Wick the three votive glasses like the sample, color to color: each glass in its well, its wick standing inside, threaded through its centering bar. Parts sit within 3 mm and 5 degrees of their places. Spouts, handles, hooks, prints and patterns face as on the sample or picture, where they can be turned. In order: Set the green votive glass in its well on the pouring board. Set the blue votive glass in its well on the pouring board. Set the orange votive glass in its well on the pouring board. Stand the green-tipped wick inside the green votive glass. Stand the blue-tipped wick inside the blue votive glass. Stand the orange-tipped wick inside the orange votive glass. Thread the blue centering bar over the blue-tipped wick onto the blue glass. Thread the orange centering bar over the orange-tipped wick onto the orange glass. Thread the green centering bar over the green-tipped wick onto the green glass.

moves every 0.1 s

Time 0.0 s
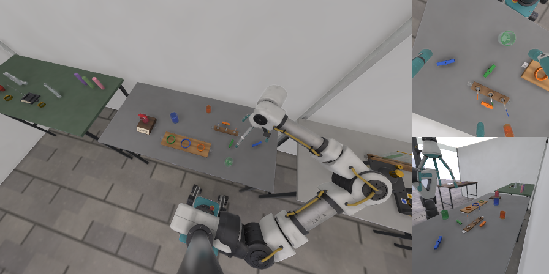C566 R560665325500600500406500533175t500404700i583548700m417548700e618607256

R499499499
R497501498t500506500i495497500m505497500
R494504495t500512500i490494500m510494500
R489512489t500512500i490494500m510494500
R483521483t500511500i491495500m509495500
R478531476t500511500i490495500m510495500
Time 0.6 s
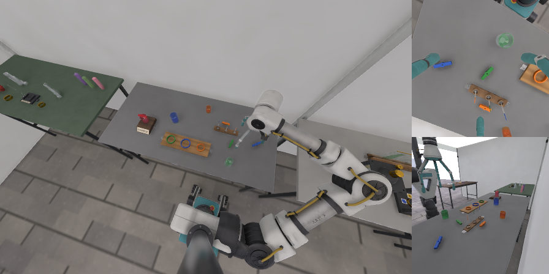C566 R557669322500600500406500533150t500419700i571541700m429541700e619608255

R473538472t500511500i491495500m509495500e506510499
R471544469t500511500i491495500m509495500e504509501
R470547468t500511500i491494500m509494500
R472550470t500511500i491494500m509494500
R475553473t500511500i490494500m510494500
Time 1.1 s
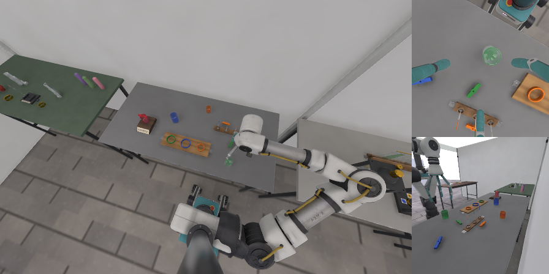C566 R545689309500600500406500533114t500438700i556532700m444532700e620613258

R481550480t500511500i490495500m510495500
R486545486t500511500i490495500m510495500
R491535492t500512500i490494500m510494500e502516507
R495525495t500511500i490494500m510494500
R498513498t500505500i496497500m504497500
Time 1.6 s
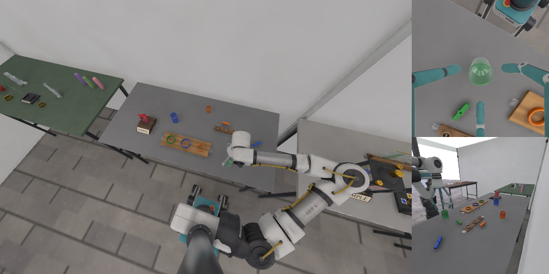C566 R540708303500600500406500533077t500457700i540523700m460523700e620620262

Rt500503500i496497500m504497500
Rt500505499i495497499m505497499
Rt500513498i484491497m516491497
Rt500503500i496498500m504498500
Rt500495501i504502501m496502501
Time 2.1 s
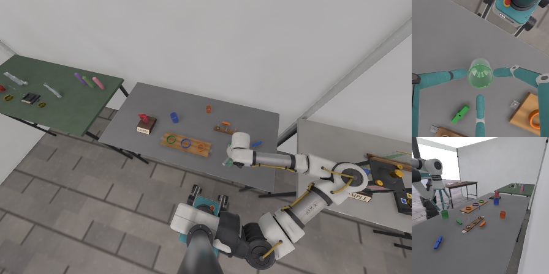C566 R540710303500600500406500533050t500468699i527515698m473515698e620621263

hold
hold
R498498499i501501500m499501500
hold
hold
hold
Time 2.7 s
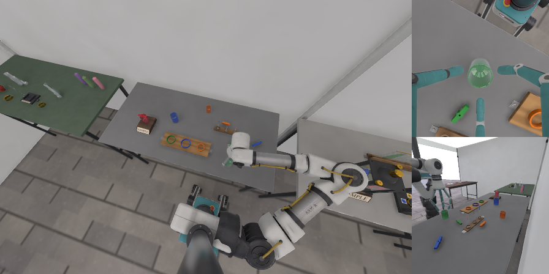C566 R540709303500600500406500533066t500460700i534520700m466520700e620621263

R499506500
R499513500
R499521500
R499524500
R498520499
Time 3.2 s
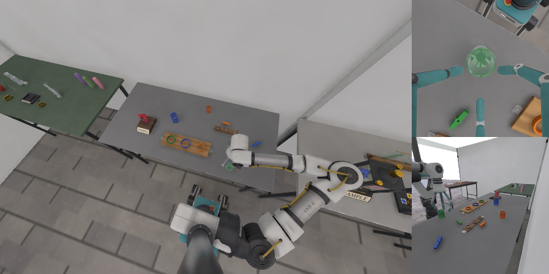C566 R540716303500600500406500533066t500460700i534520700m466520700e620625264

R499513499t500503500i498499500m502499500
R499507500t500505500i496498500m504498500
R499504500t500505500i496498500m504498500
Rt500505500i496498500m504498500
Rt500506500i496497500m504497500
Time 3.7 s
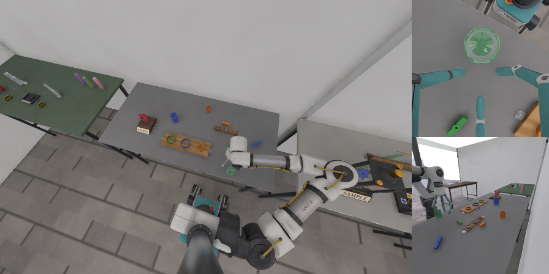C566 R540720303500600500406500533057t500466700i530518700m470518700e620628265

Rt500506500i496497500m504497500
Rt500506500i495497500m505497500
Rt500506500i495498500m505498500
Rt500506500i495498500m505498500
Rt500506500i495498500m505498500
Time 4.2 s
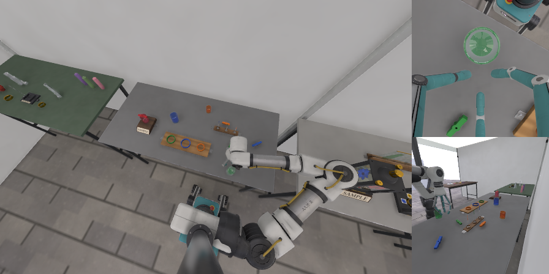C566 R540720303500600500406500533038t500476700i523514700m477514700e620628265

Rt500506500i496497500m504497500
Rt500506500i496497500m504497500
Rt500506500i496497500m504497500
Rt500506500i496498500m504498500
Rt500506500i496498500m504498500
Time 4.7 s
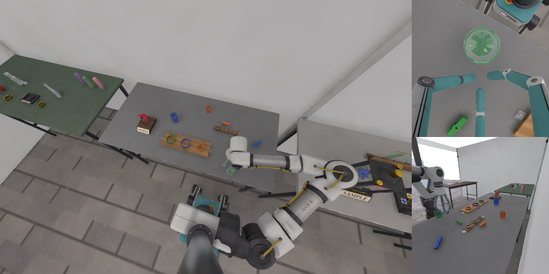C566 R540720303500600500406500533021t500487700i516509700m484509700e620628265

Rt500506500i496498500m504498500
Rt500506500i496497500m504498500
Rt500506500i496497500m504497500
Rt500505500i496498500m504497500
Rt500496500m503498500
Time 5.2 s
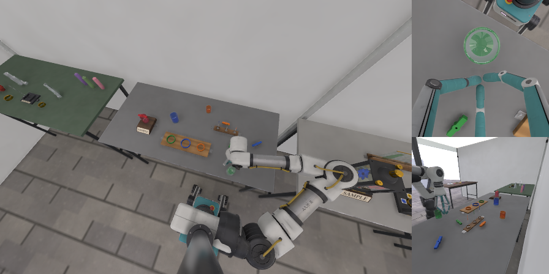C566 R540720303500600500406500533005t500496700i510505700m490505700e620628265

R499496499t500488500i504502500m496502500
R499492499t500483500i509505500m491506500
R499485499t500483500i513508500m487508500
R498478499t500483500i515509500m485509500
R498477500t500484500i515509500m485509500e499485494
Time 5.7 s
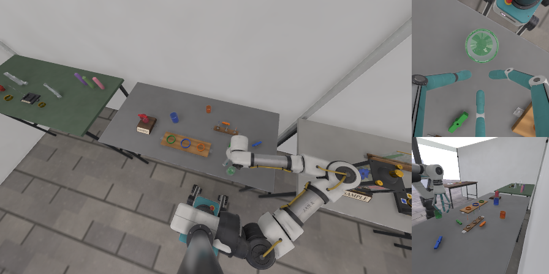C566 R540716303500600500406500533040t500473700i523513700m477513700e620625264

R498480500t500487500i512507500m488507500
R499485500
R499490499
R499494499
hold
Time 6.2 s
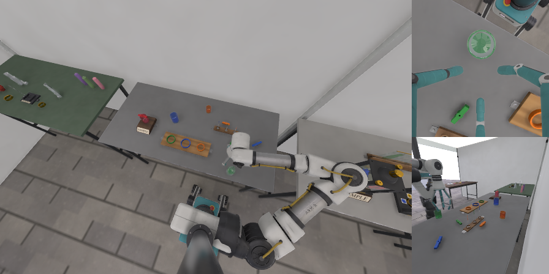C566 R540710303500600500406500533067t500460700i534520700m466520700e620621263

hold
hold
B498499500
B489494500
B477487500
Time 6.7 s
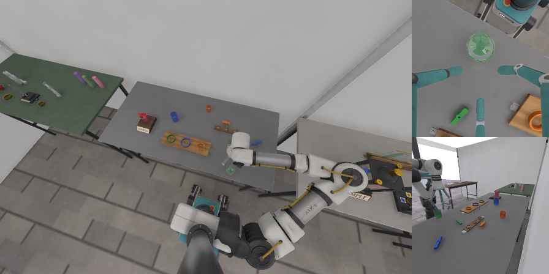C566 R540710302500600499406500533067t500460700i534520700m466520700e621621262

B469482500
B471482500
B481489500
hold
hold
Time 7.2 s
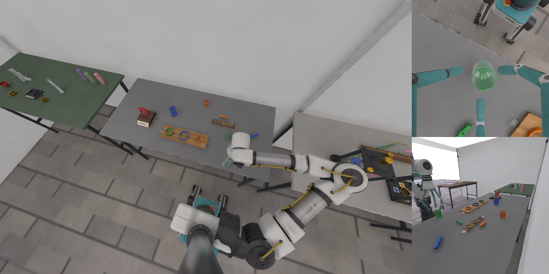C566 R538710304499600500406499533067t500460700i534520700m466520700e618621264

hold
hold
hold
hold
R502505498 B500500500
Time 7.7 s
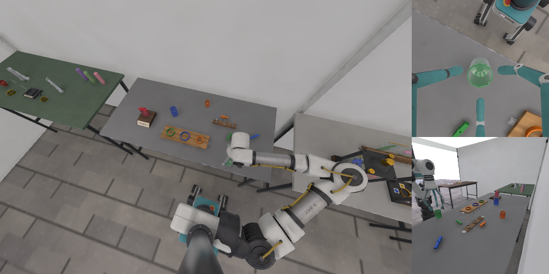C566 R540710303500600500406500533067t500460700i534520700m466520700e620621263

R502512498
R501520498
R499524499
R499520499
R499513499t500503500i498498500m502499500
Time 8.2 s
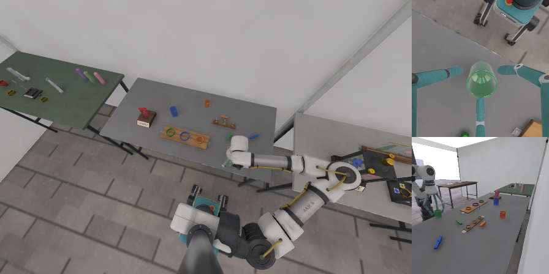C566 R540718303500600500406500533067t500460700i534520700m466520700e621626264

R499507499t500506500i496497500m504497500
R499504499i496497500m504497500
Rt500506500i495498500m504497500
Rt500506500i495498500m505498500
Rt500506500i495498500m505498500
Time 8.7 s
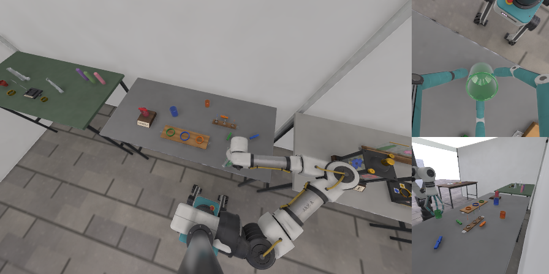C566 R540720303500600500406500533050t500470700i528516700m472516700e621628265

Rt500506500i495497500m505498500
Rt500506500i499500500m501500500
Rt500504499i496497499m505498499
Rt500507498i490494497m510494497
Rt500510496i484490495m516490495
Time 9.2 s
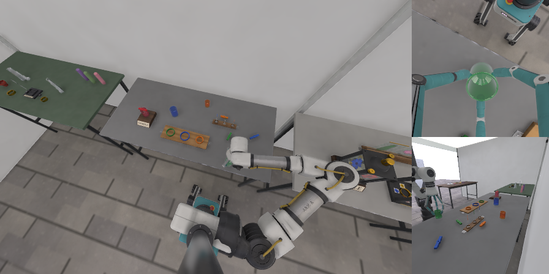C566 R540720303500600500406500533046t500473700i527516700m473516699e621628265

R498495500t500511497
R498489500
R499481500
R499475499
R499474499e501484491
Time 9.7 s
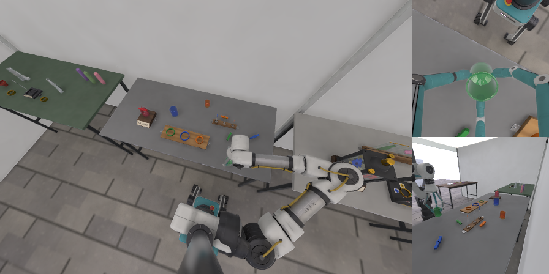C566 R540714303500600500406500533045t500474699i526516699m474515699e621625263

R498478499
R498484500
R499490500
R499495499
hold
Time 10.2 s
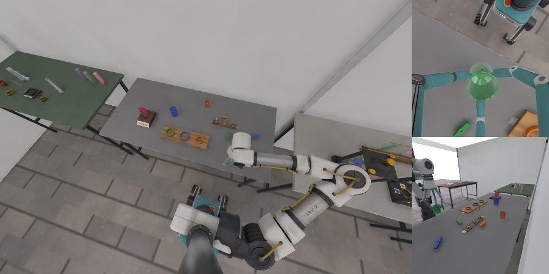C566 R540708302500600500406500533045t500474699i526516699m474515699e620620261

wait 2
Ri484492496
B500501501
B504507507
B511519518
B518532530
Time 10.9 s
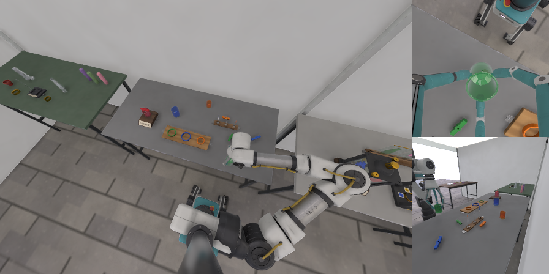C566 R538708304499600500406499533045t500474699i526516699m473515699e616620264

B523543540
B526550546
B527551548
Ri485491496m516493496 B526547546
B522539540
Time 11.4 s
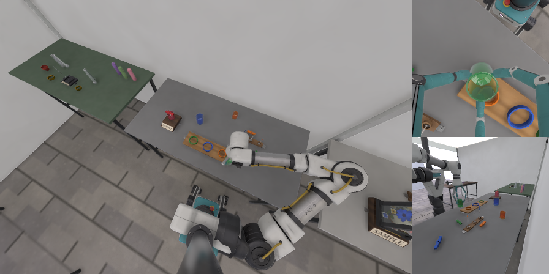C566 R539708302500600499406501533045t500474699i526516699m473515699e619619262

B517529530
B510516518
hold
hold
hold
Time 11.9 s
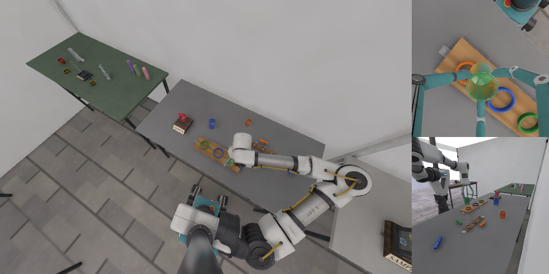C566 R542708301500600500406500533045t500474699i526516699m474516699e624620259

hold
hold
hold
hold
hold
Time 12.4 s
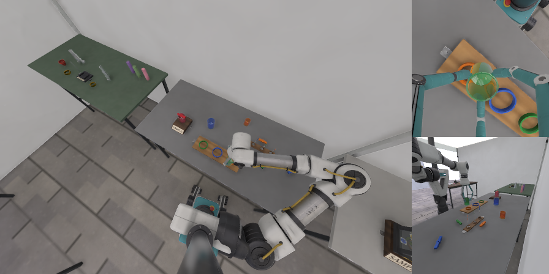C566 R540708302500600500406500533045t500474699i526516699m474516699e620620261

hold
hold
R495497502
R490496506t500510498i484493496m515491496
R482493512
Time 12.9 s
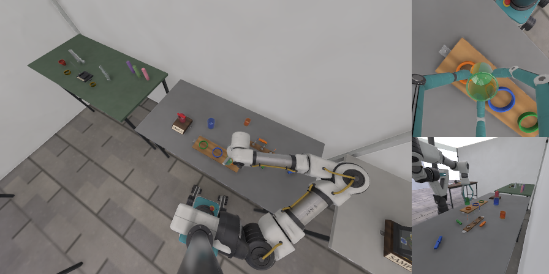C566 R539708303500600500406500533045t500474699i526516699m474516699e619620263

R475491518
R465489526
R458488531e464492533
R453487535e458492535
R451486536501500500500i485491495m515493496e457494533
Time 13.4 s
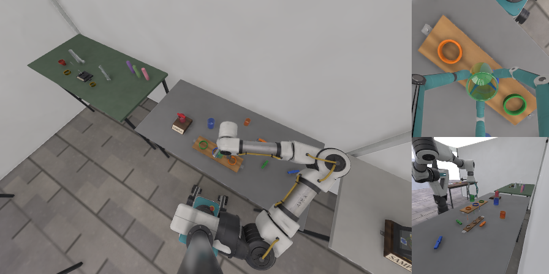C566 R524703315500600499406500533045t500474699i526517699m473515699e605616276

R451488537e456497531
R451492536e453499530
R453499536
R456506533
R466516525
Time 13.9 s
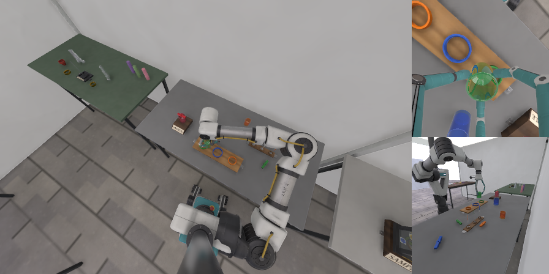C566 R504702332500600499406501533045t500474699i526516699m474516699e584617290

R477522517
R488520508
R495515503
R498508500
hold
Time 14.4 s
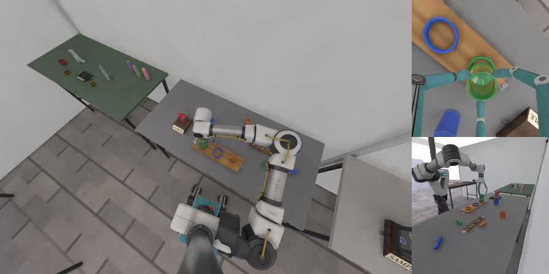C566 R498710336500600500406500533045t500474699i526516699m474516699e579622294

hold
hold
hold
Ri485492496m516493496
R498499499
hold
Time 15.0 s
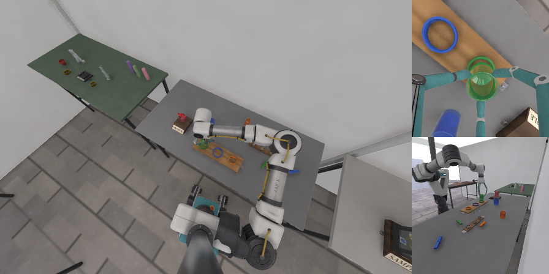C566 R498710336500600500406500533045t500474699i526516699m474516699e579622294

hold
R499504499
R500509499e500503501
R500513499
R500513499
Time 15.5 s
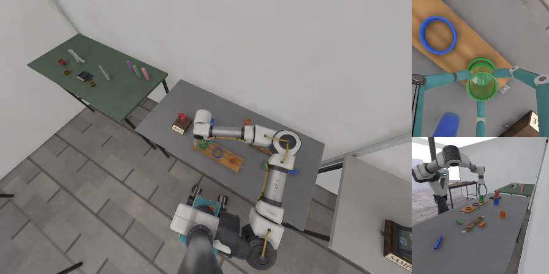C566 R498714336500600500406500533045t500474699i526516699m474516699e578623294

R499511499
R499509499t500507498i489494497m512494497
Rt500502499i496498499m504498499
R499502500t500499500i500501500m499500500
Rt500499500i501501500m499501500
Rt500499500i501501500m499501500
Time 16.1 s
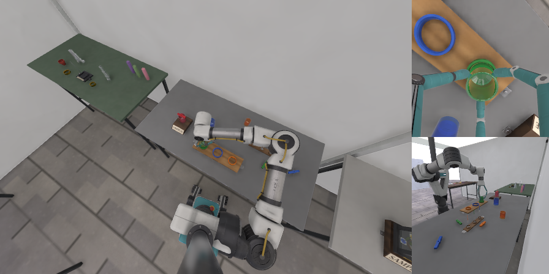C566 R498717336500600500406500533049t500472699i528517699m472517699e578625295

Rt500498500i502501500m498502500
Rt500493500i505503500m495503500
Rt500490500i506503500m494503500
Ri504502500m496501500
hold
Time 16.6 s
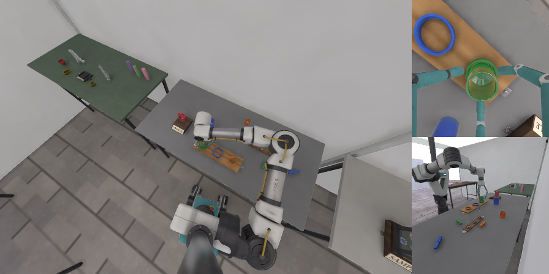C566 R498717336500600500406500533065t500461699i534520699m467519699e578625295

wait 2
R498494499
R499488499
R499478502
R501470506t500497500i503501500m497502500
R505464519t500495500i504502500m496502500e497487497
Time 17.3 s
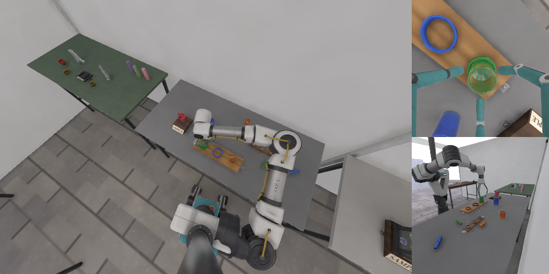C566 R498711337500600500406500533066t500460699i534520699m466520699e578622294

R510464532e494488498
R514468545m498501500
R516475551
R517482554
R518488556e478511510
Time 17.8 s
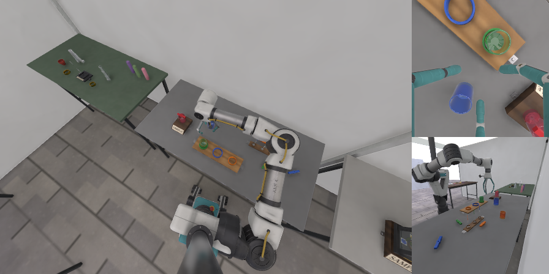C566 R505697355500600500406500533074t500456699i537522699m463521699e574620295

R517498554e473514512
R516507549e472516512
R512517537
R508523525
R504521513
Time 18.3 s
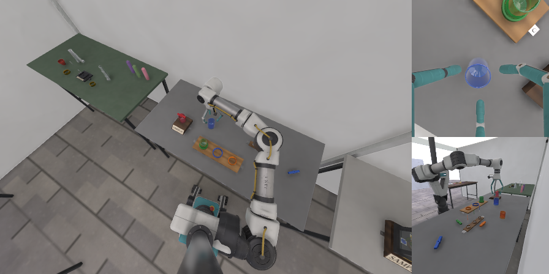C566 R511702375500600499406500533074t500456699i537522699m463521699e564627299

R501516505
R499508500
hold
R499500499
hold
